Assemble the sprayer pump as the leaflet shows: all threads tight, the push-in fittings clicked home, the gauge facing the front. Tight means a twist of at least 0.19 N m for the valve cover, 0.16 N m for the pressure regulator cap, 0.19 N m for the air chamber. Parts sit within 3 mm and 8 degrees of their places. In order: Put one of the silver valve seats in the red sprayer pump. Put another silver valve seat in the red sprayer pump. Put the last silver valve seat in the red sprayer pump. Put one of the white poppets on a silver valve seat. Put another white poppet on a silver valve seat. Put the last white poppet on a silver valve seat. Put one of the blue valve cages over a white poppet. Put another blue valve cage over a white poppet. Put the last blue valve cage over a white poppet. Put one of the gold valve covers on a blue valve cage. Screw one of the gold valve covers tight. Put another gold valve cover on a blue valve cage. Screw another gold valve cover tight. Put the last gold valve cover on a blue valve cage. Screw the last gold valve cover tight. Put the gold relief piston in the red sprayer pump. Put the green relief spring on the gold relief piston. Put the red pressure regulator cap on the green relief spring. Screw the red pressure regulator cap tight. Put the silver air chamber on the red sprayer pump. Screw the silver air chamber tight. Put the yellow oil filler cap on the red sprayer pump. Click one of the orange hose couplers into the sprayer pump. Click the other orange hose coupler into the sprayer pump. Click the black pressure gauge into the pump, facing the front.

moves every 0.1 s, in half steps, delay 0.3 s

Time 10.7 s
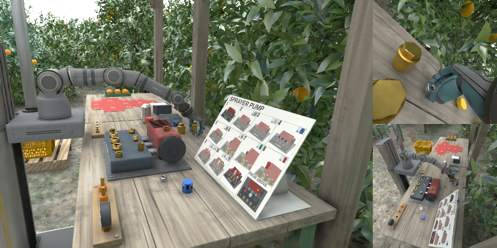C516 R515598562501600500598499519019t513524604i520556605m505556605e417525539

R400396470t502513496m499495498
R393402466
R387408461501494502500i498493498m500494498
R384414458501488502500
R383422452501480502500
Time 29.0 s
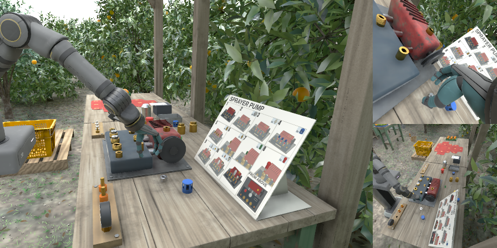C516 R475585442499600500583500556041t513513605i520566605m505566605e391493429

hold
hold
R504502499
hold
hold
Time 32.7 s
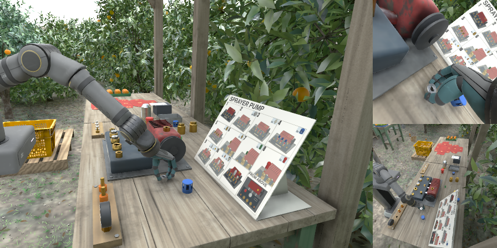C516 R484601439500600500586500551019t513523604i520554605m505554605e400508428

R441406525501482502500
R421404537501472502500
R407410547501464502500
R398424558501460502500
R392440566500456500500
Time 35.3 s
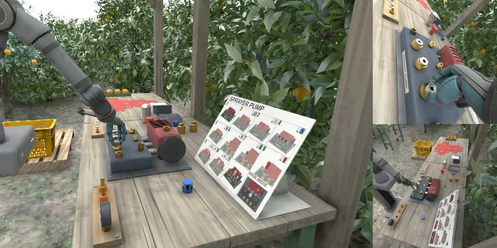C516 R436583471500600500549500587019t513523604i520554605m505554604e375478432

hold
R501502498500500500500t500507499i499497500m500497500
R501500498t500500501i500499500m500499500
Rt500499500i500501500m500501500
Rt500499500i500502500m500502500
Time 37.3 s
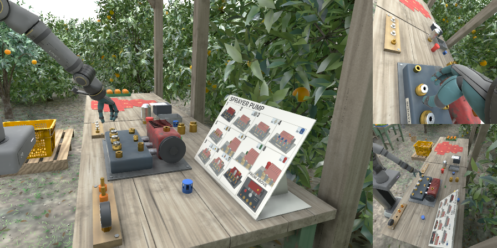C516 R416569507501600499550501587039t513514604i520565605m505565605e360472444

R436524628502492499500
R436530628502490499500
R438534625500488500500
R438538625500488500500
R439540623500486500500
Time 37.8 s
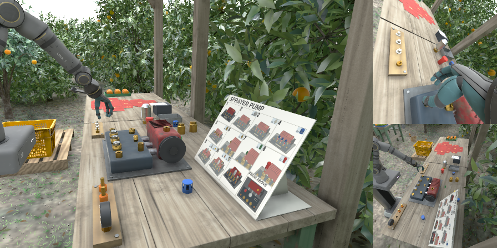C516 R404573533500600500547500588039t513514604i520565605m505565605e360476459

R439544623502486499500
R443546622502486499500
R442548620502486499500
R444548618502488499500
R451546605
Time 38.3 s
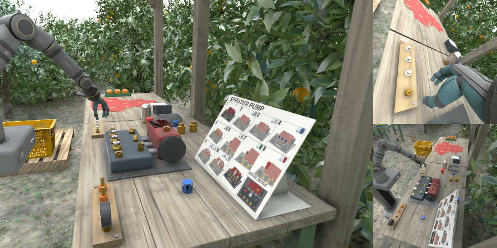C516 R392581558500600499538501592039t513514604i520565605m505565605e356486477

R458540589
R471526558502498499500
hold
R494504510
hold
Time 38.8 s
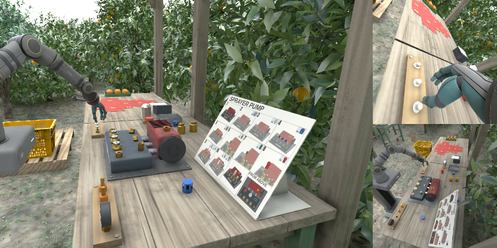C516 R382590578500600499533500594039t513514604i520565605m505565605e350502491

hold
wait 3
R503498497
R505498496
hold
hold
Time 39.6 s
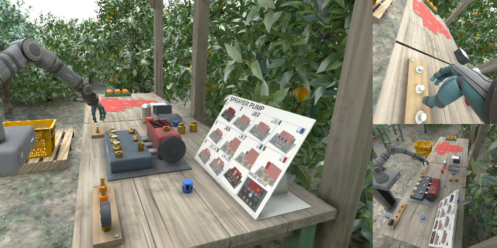C516 R382591579501600500533500594039t513514604i520565605m505565605e350503491

hold
R492514502501500502500t500503500i500497500m500497500
R485528504i500499500m500499500
R481536505t500508499i499497500m500497499
R483532505t500501500i500499500m501500500
R488522503t500504500i500497500m500497500
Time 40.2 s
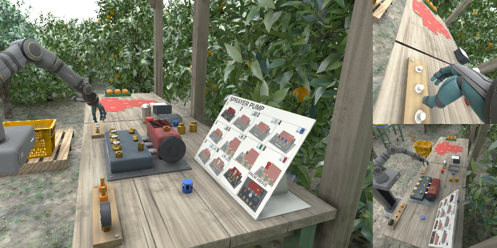C516 R382592579500600500533500594037t513515604i520564605m505564605e350504492

Rt500499500i500498500m500499500
Rt500502500
Rt500499500m500499500
hold
R501498498
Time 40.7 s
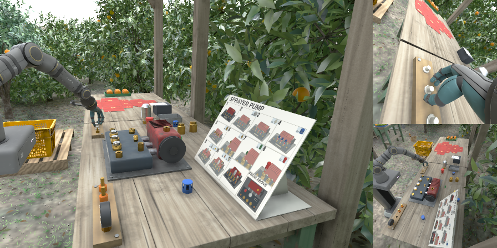C516 R379597580500600500533500594030t513519604i520561605m505562605e349507493

Rt500502500i500498500m500498500
Rt500504500i500496500m500496500
Ri500496500m500496500
Rt500504500i500496500m500496500
Rt500503500i500495500m500496500
Rt500503500m500496500
Rt500503500i500495500m500496500
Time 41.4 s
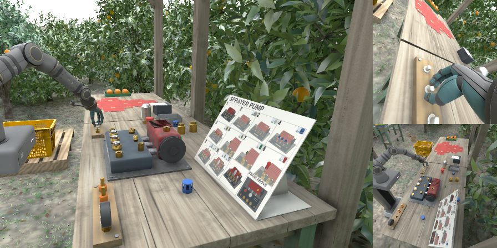C516 R379597580500600500533500594022t513522604i520557605m505557605e349506493

Rt500503500i500495500m500496500
Rt500504500i500495500m500496500
Ri500495500m500496500
Rt500504500i500495500m500496500
Rt499500500i500495500m500498500
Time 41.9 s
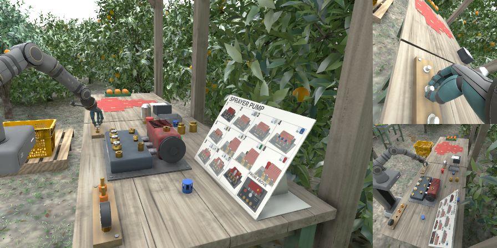C516 R379597580500600500533500594011t513526604i520550605m505551605e349506493

Rt500501500i500499500m500499500
Rt500505499i499498499m500498499
R501494498t501506498i499499499m500499499
R501470498t501506498i499497499m500498499
R503442495e484470488
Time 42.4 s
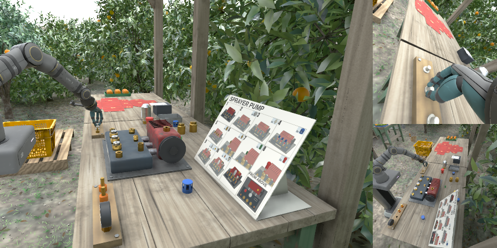C516 R379597580500600500533500594007t513527605i520546606m505548605e349506493

R511414478500502500500
R521400457500504500500t500504499
R536396434500506500500
R545402417498508501500
R554414404498510501500t501505499i499496498m500498499
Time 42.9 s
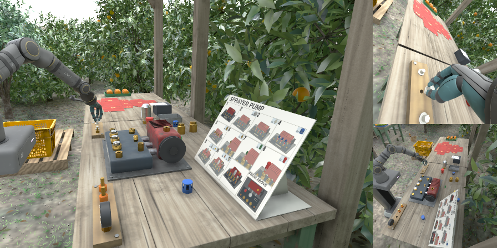C516 R380586578500600500534500594006t513529604i520546606m505548605e347499490

R558428396498510501500t501506498m500497499
R562442389498508501500t501507498
R568456386500506500500
R571468383
R572480380
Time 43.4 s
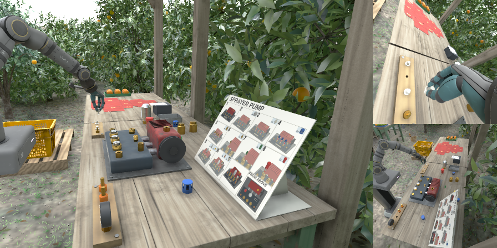C516 R390569559500600500540500592005t513529604i520546605m505547605e349483475

R574488380498498501500
R574496380498496501500
R574502380498494501500
R575508381500492500500e529490448
R575514381500490500500
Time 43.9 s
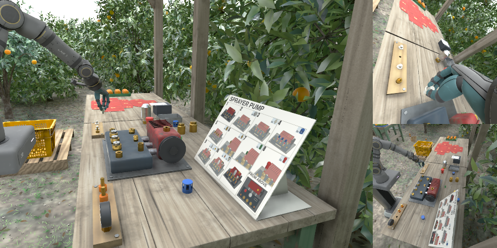C516 R404565536500600500540500592005t513529604i520546605m505547605e356475459

R574518386500490500500
R566522396500492500500
R555524414500494500500
R536518442
hold
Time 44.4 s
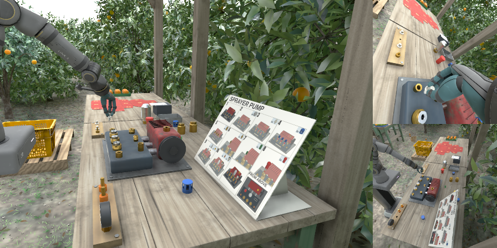C516 R419568513500600500535500594005t513529604i520546605m505547605e363474450

hold
R503502495
hold
hold
R502518499
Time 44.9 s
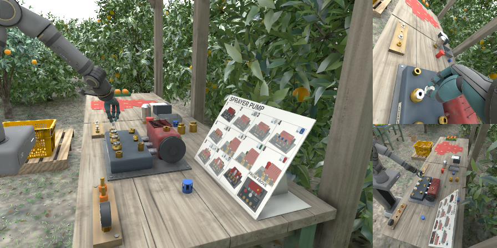C516 R423570506500600500533500594005t513529604i520546605m505547605e365474448

R502536499502500499500
R502542499
R502538499
R500530500
R500526500
R500518500
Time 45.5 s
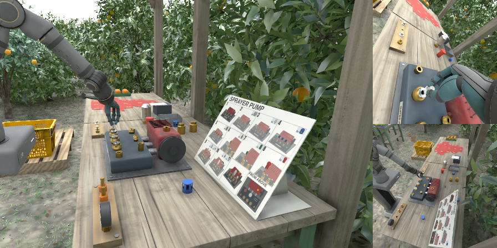C516 R423576506500600501533499594005t513529604i520546605m505547605e369476449

hold
hold
hold
hold
Rt502506499
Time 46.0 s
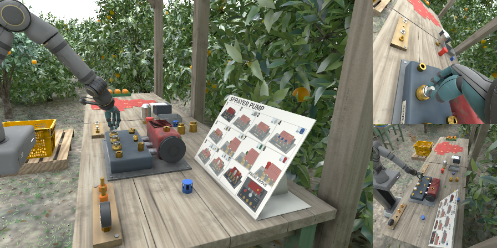C516 R423579506500600501533499594005t513529604i520546605m505547605e371478449

R501502498t501503500i500498500m500499500
R501500498t499500500i500501500m500501500
Rt500499500
R502500499t500498500i500502500m500502500
Rt500498500i500503500m500503500
